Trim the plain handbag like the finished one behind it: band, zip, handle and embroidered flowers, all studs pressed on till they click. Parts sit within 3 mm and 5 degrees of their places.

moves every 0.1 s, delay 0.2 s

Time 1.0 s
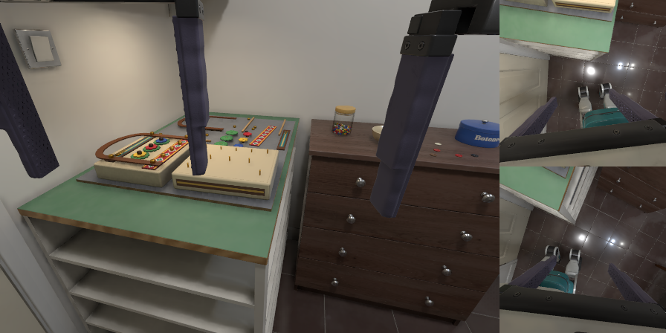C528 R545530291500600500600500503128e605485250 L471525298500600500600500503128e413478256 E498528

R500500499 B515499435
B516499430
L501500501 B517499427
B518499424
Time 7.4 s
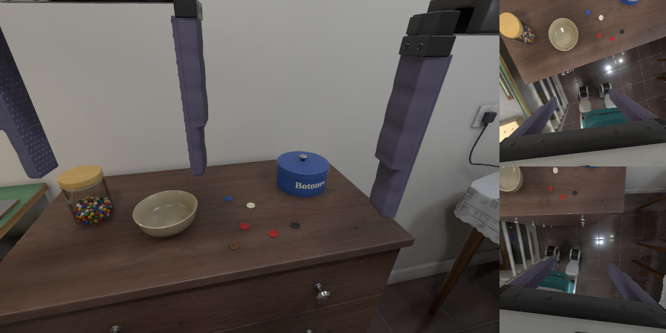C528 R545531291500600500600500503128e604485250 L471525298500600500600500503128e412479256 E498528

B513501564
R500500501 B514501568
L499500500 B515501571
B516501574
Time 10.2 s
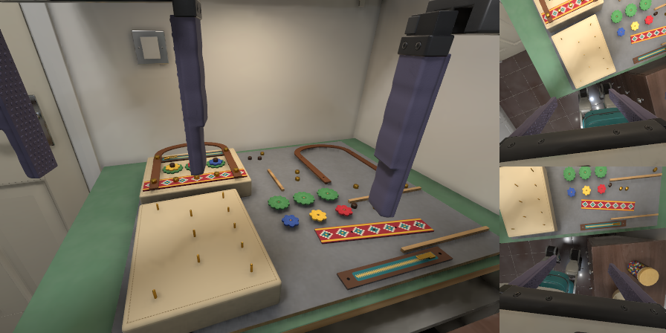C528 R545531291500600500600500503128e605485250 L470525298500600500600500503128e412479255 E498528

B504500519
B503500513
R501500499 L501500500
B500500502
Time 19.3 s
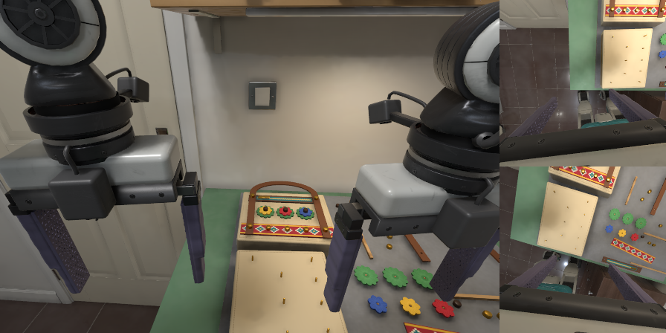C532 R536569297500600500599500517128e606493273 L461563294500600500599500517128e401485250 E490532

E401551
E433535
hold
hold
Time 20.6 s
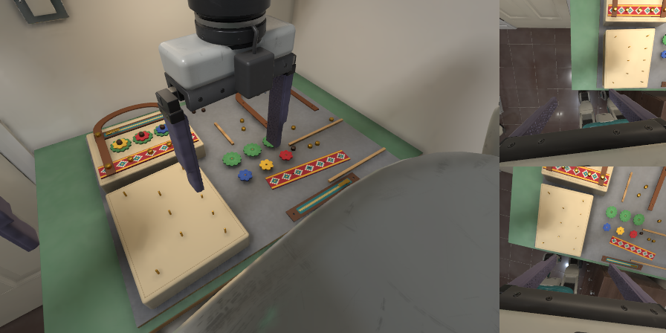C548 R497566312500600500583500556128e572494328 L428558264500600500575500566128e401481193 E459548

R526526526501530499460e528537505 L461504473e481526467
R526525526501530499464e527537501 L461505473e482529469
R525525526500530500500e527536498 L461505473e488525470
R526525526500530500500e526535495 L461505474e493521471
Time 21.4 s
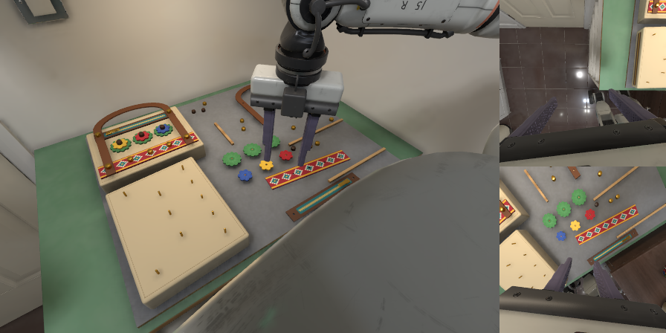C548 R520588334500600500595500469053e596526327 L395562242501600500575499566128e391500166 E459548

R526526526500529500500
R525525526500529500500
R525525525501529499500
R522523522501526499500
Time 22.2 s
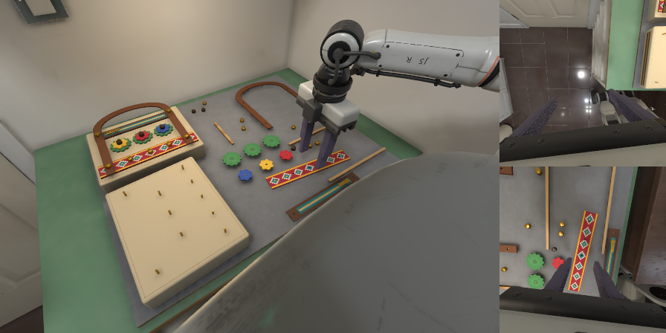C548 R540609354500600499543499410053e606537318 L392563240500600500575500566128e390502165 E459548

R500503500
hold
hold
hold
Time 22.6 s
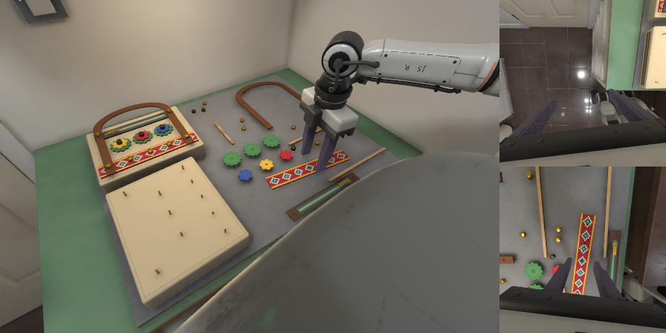C548 R541612355500600500540500409053e606538318 L392563240500600500575500566128e390502165 E459548

R499503500
R499507500
R499512500500499500500
R499514500
R499512500
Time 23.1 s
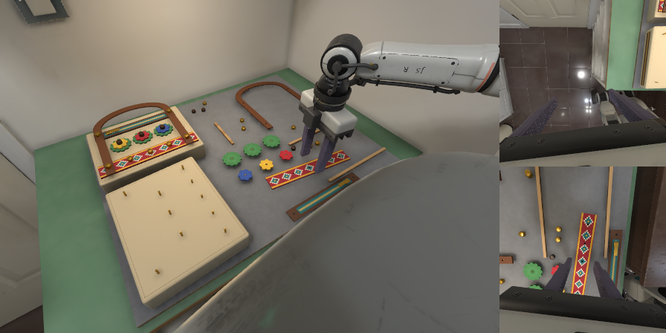C548 R540614355500600500541500409053e605537319 L392563240500600500575500566128e390502165 E459548

R499509500
R500505500
R500503500
hold
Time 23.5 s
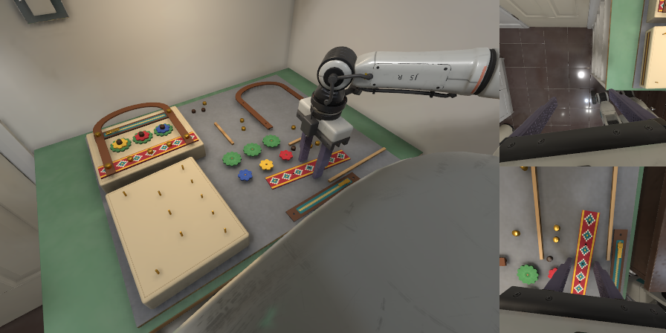C548 R540619355500600500541500409053e605537320 L392563240500600500575500566128e390502165 E459548

hold
R500501500500500500460
R500501500500500500460
R500501500500500500460
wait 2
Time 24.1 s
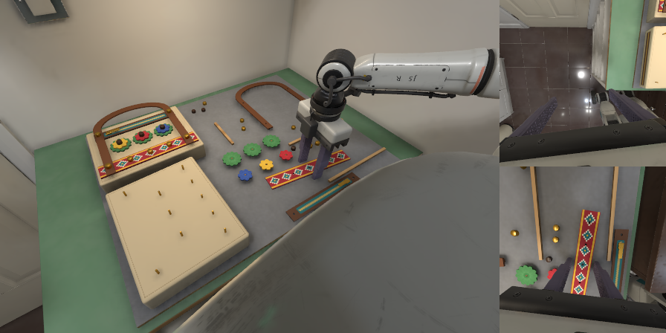C548 R540619355500600500542500409054e605537320 L392563240500600500575500566128e390502165 E459548

R500501500500500500461
hold
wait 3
R500493500
R496485498500502500500
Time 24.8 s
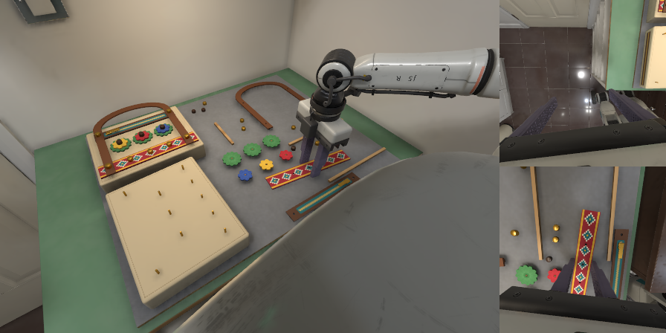C548 R540619355500600500542500409039e604537320 L392563240500600500575500566128e390502165 E459548

R482479491500511500500
R467477484500520500500
R459479480500525500500
R457481479500527500500e472485523
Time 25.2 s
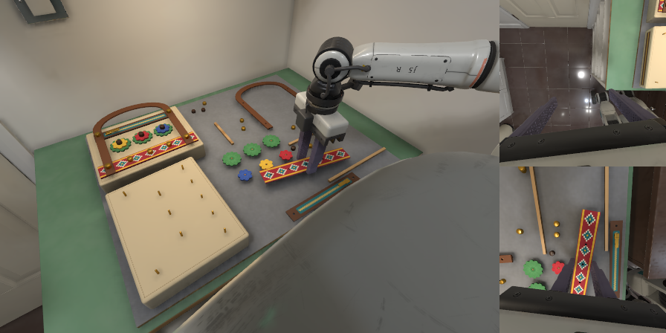C548 R532611352500600500527500404039e601534323 L392562240500600500575500566128e390502165 E459548

R456482478499527500500
R456482478499527501500
R455483479500528501500
R455486478500529501500
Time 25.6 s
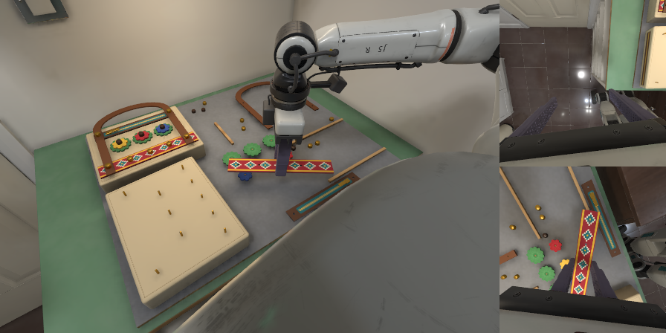C548 R513602342501600500487500401039e587526333 L392562240500600500575500566128e390501165 E459548

R454491478500529500500e454480515
R453495478500529500500
R453497478500529501500 L500500500
R455499478500529501500
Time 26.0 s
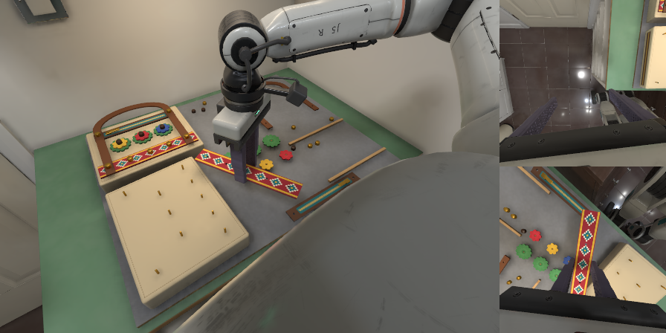C548 R493598333501600500446501416039e566518340 L392562240500600500575500566128e390501165 E459548

R461502481500525501500
R470506485500519501500
R483507492500511501500
R494507498
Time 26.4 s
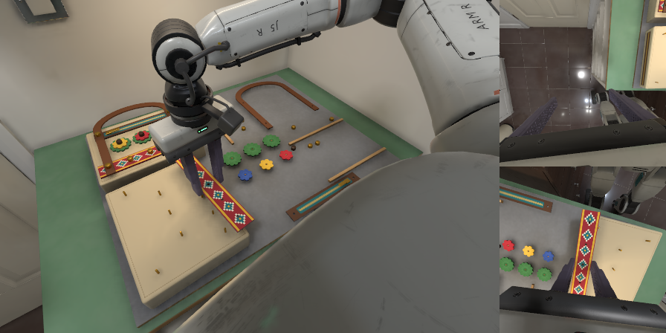C548 R476599324501600500419501441039e547516342 L392562240500600500575500566128e391501165 E459548

R500505500e499499500
hold
hold
hold
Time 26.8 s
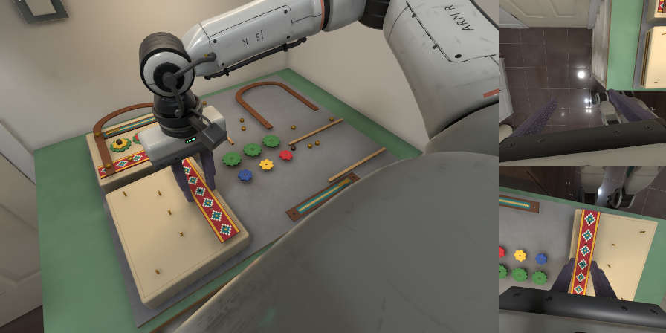C548 R474601324500600500417500444039e545516342 L392563240500600500575500566128e390502165 E459548

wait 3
R500500501500500501500
R500500501500500502500
R501501501
R500503501
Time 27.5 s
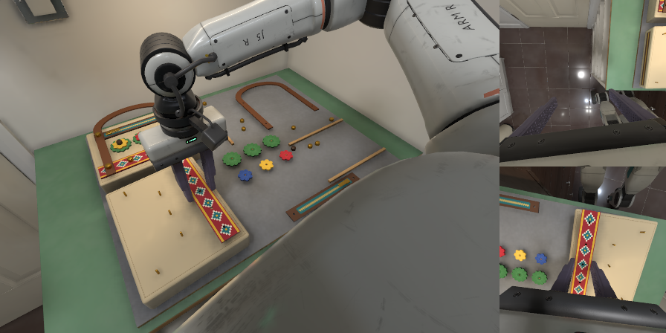C548 R474601324499600500417499444039e546516342 L392563240500600500575500566128e390502165 E459548

R500504500
R500505500
R500505500
R500505500
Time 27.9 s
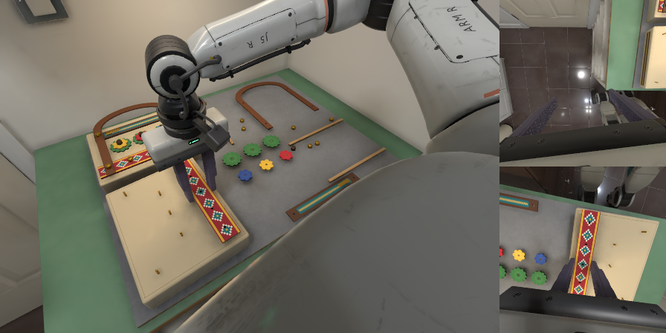C548 R474603324498600500417499444039e546517342 L392563240500600500575500566128e390502165 E459548

R500506500
R500506500
R500505500
R500505500
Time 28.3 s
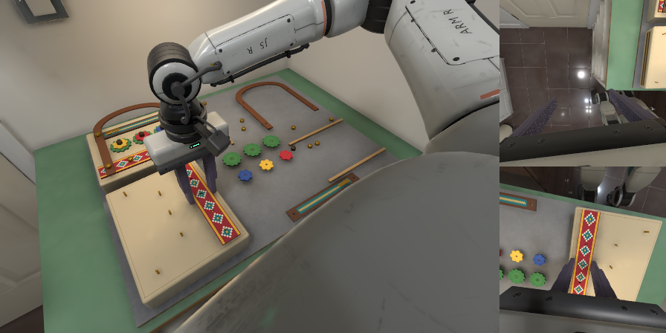C548 R474605324498600500417499444039e546518342 L392563240500600500575500566128e390502165 E459548

R500504500
R500502500500500501500
hold
hold
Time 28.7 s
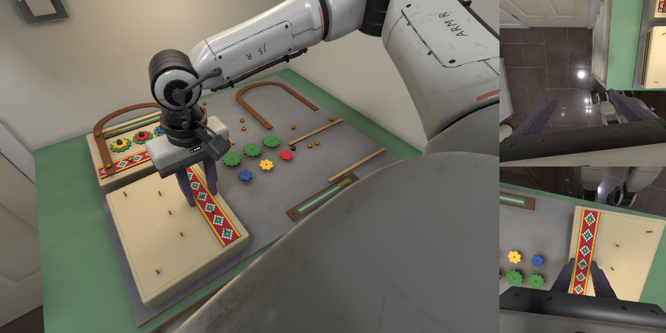C548 R474606324499600500417499444039e546519342 L392563240500600500575500566128e390502165 E459548

R500500500500500500500
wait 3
R500500500500500500510
R500500500500500500509
hold
hold
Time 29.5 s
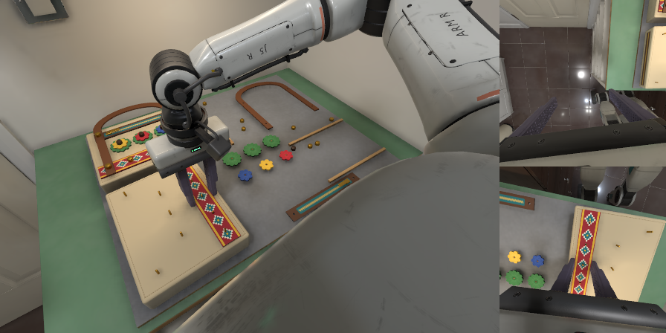C548 R474606324498600500417499444039e546519342 L392563240500600500575500566128e390502165 E459548

hold
hold
R500498500
R500491500
R506485501500496500496
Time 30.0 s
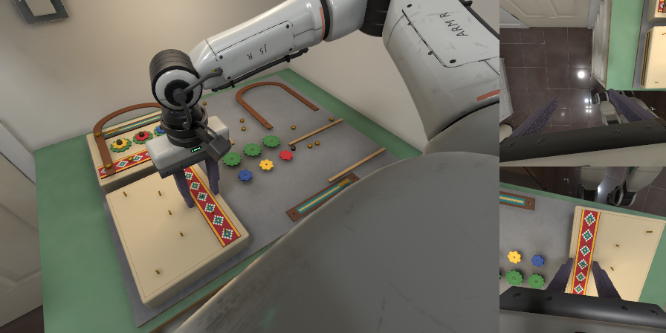C548 R474606324498600500417499444048e546518342 L392563240500600500575500566128e390502165 E459548

R522482503500487500500
R537485505500478500500
R545493506500472500500
R549501506500470499500
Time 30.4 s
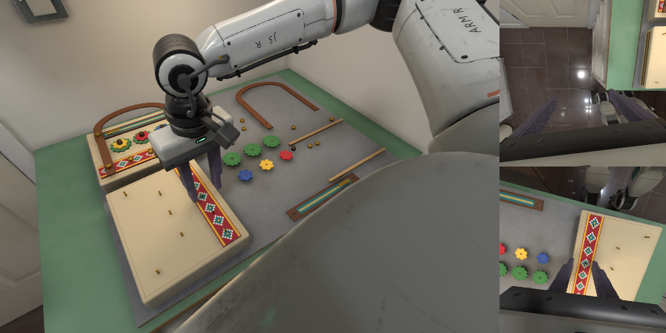C548 R481600325498600500426498433044e557517342 L392563240500600500575500566128e391502165 E459548

R550506506500469499500
R550509506500469499500
R549510507500469499500
R550511507500469498500
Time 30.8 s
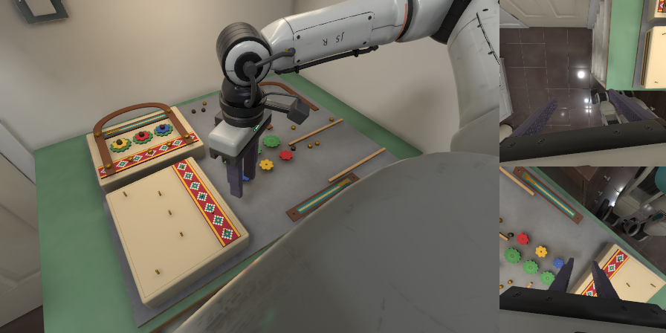C548 R502601328498600499463499407044e580524336 L392563240500600500575500566128e390502165 E459548

R550511506501469499500
R549511506501469499500
R549511507500469499500
R547511507500471499500e536524458
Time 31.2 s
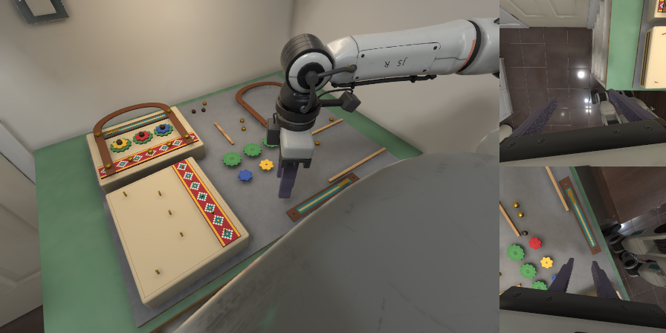C548 R524605330499600500508500400044e602534322 L392563240500600500575500566128e390502165 E459548

R541510506501474499500e527522462
R531511504501480499500
R518511502500489499500
R506510501500496499500
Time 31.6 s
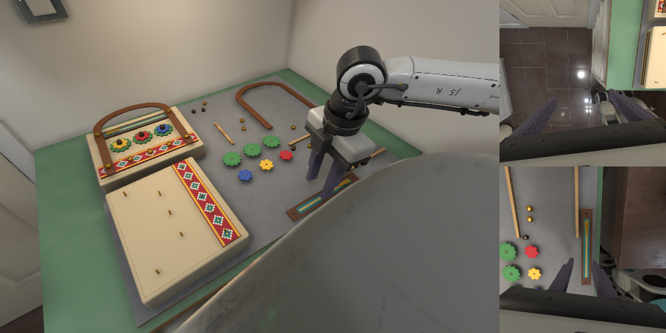C548 R543610333499600500547500412044e614543306 L392563240500600500575500566128e390502165 E459548

R501506501
hold
hold
hold
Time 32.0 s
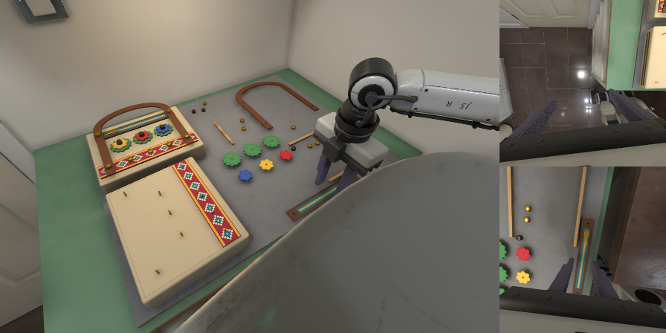C548 R546613333500600500553500415044e615543304 L392563240500600500575500566128e390502165 E459548

hold
R500505500
R500509500
R500511500
R499511500
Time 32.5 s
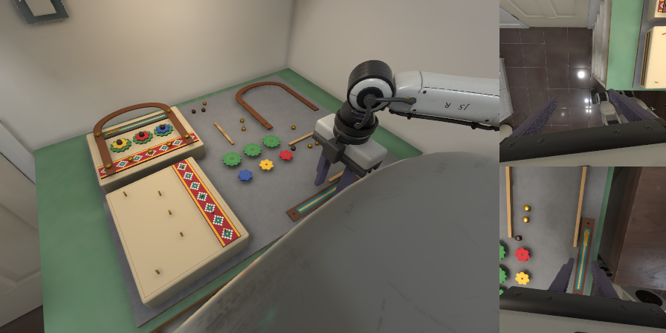C548 R546615333500600500553500415044e615543305 L392563240500600500575500566128e390502165 E459548

R500509500
R500505500
R500502500
R500501500500500500460
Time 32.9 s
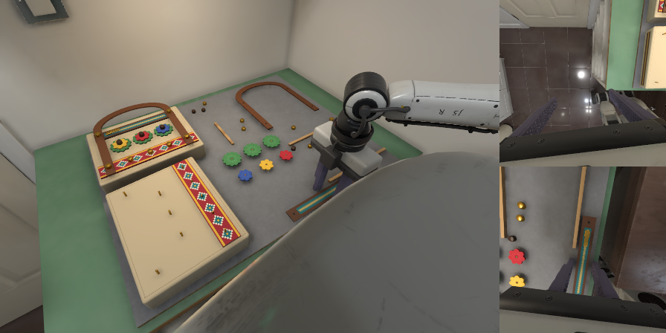C548 R546619333500600500553500415044e615542305 L392563240500600500575500566128e390502165 E459548

R500501500500500500460
R500501500500500500460
R500501500500500500460
R500502500500500500490
R500502500500500500490
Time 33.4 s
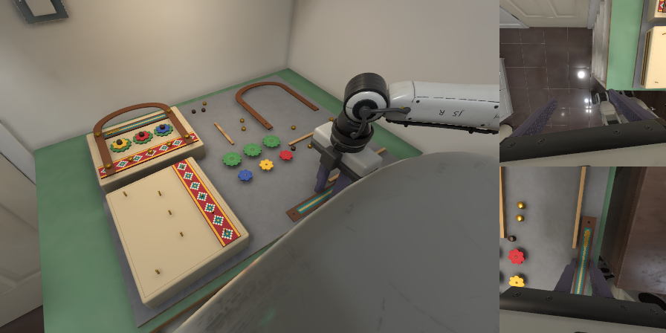C548 R546619333500600500553500415029e615543305 L392563240500600500575500566128e390502165 E459548

R500502500500500500490
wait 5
R500494500
R496485499500502500500
R483477495500508500500
R468474491500514500500
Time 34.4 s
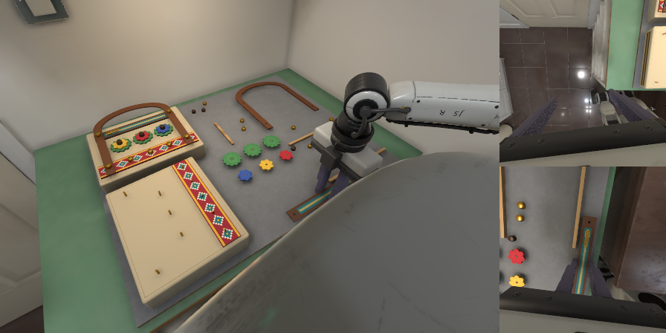C548 R546617333500600500553500415029e615542305 L392563240500600500575500566128e390502165 E459548

R460475489499517500500
R457476488499519500500
R456477487500520500500
R455479486500520501500e457472534
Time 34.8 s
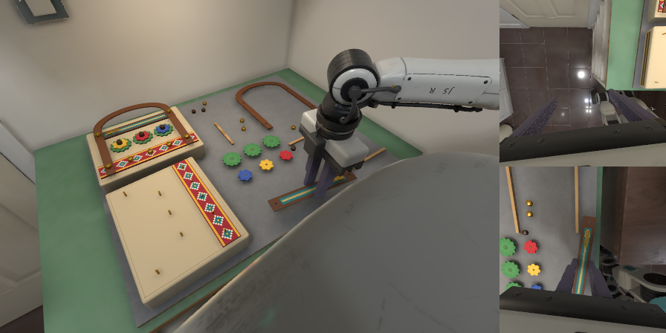C548 R532606329501600500533500406029e604535321 L392563240500600500575500566128e390502165 E459548

R454486486500520501500e454469530
R452493487500521501500
R451498486500522501500
R451500485499523501500
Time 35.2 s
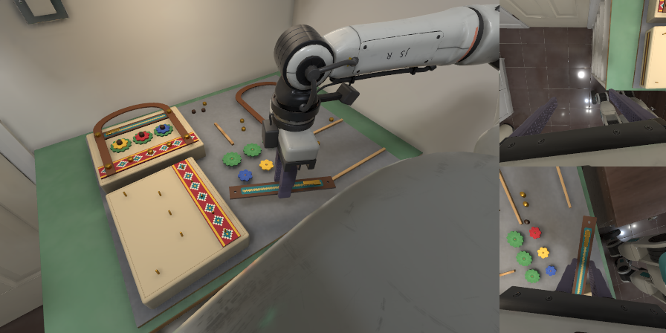C548 R512599324501600501504501400029e582522335 L392563240500600500575500566128e390502165 E459548

R451500486499523501500
R450499486500522501500
R450500486500522501500e444488502
R450500486500522501500
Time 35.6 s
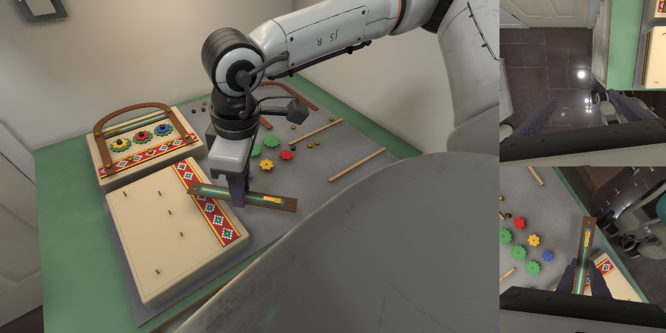C548 R490598317501600500470500405029e556516341 L392563240500600500575500566128e390501165 E459548

R451499486500522501500
R451499486500522501500
R451499486500522501500
R452500486501521501500
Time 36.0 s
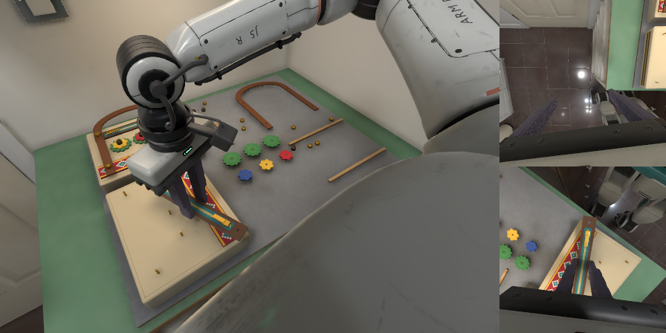C548 R468598311501600500440500420029e532512339 L392563240500600500575500566128e390501165 E459548

R460503488501518501500
R470506492500513501500
R484507496500507501500
R495507499500503501500
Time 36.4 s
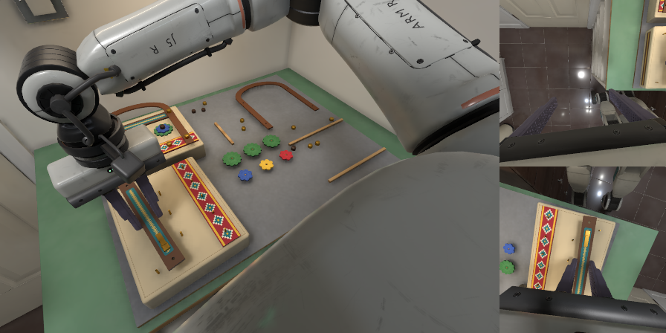C548 R449599306501600500420501440029e515514333 L392563240500600500575500566128e391502165 E459548

hold
R500502501
hold
hold
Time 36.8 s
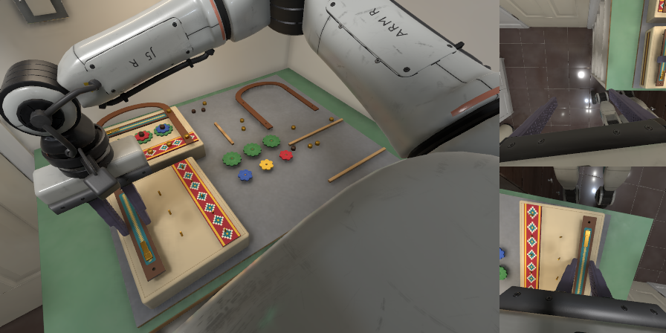C548 R447601305500600500417500444029e514515333 L392562240500600500575500566128e390502165 E459548

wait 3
R501500500
R501500500501500499500
R501501501
R500502501
R500504500
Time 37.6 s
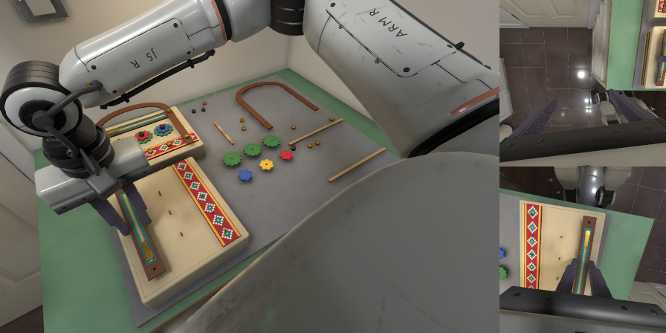C548 R447601305501600501417501444029e513514333 L392563240500600500575500566128e390502165 E459548

R500505500
R500506500
R500506500
R500505500
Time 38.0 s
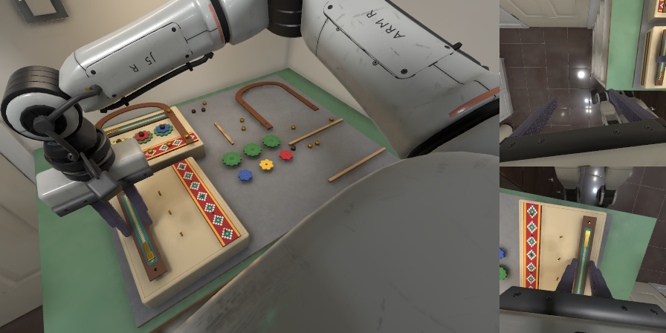C548 R447603305501600501417501444029e513516333 L392563240500600500575500566128e390502165 E459548

R500505500
R500505500
R500505500
R500504500
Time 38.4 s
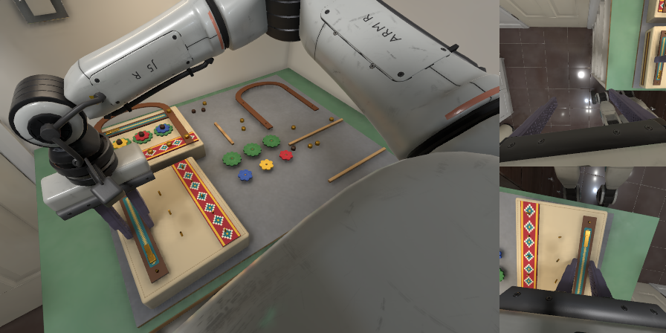C548 R447606305501600501417501444029e513517333 L392563240500600500575500566128e390502165 E459548

hold
hold
R500500500
hold
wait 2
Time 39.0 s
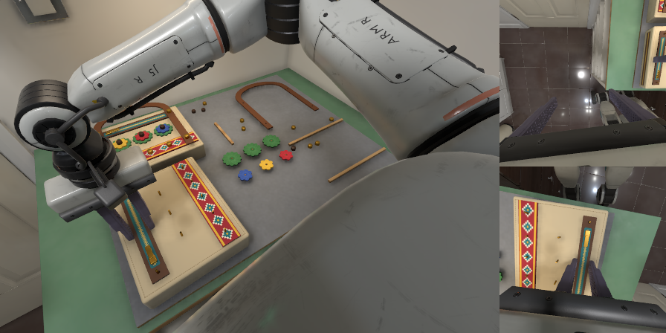C548 R447606305501600501417501444029e513517333 L392563240500600500575500566128e390502165 E459548

R500500500500500500510
hold
hold
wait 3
R500497500
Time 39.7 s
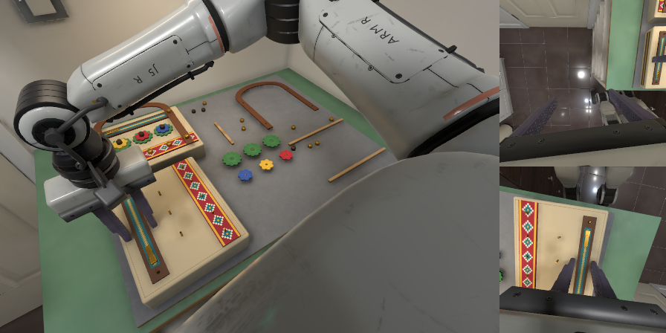C548 R447606305501600501417501444039e513517333 L392563240500600500575500566128e390502165 E459548

R500491500
R503484506500500500495
R511481521500500501500
R518484535
R523492543501500501500
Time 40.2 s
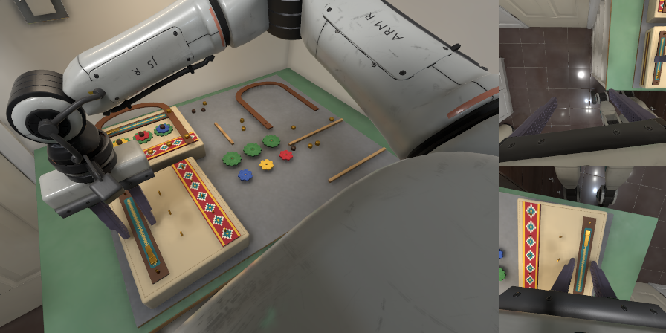C548 R448601308500600501417501444039e517514335 L392563240500600500575500566128e390502165 E459548

R524498547
R524500547501500501500
R525501547501501501500
R525501546501501501500
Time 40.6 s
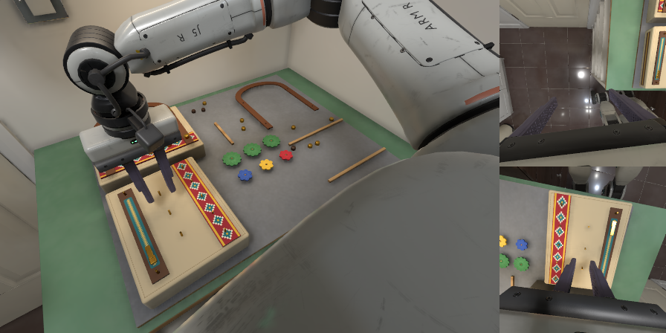C548 R458598326498600502417500444034e533515340 L392563240500600500575500566128e390502165 E459548

R524500547501500501500e529503504
R524500547502500501500e526501502
R524501547502501501500
R524502546501501501500
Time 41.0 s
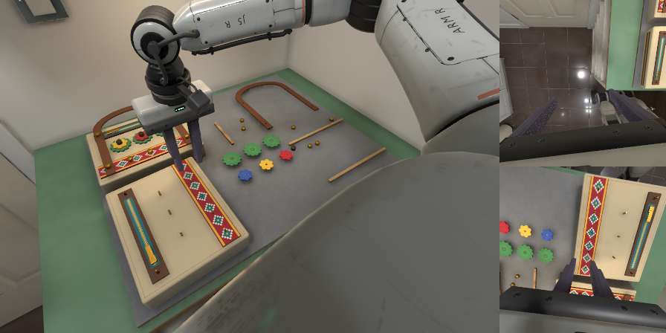C548 R469598347496600503417498445034e546517342 L392563240500600500575500566128e390502165 E459548

R524503546501500501500
R523505546502500501500
R523507546502501501500
R524508546501501501500
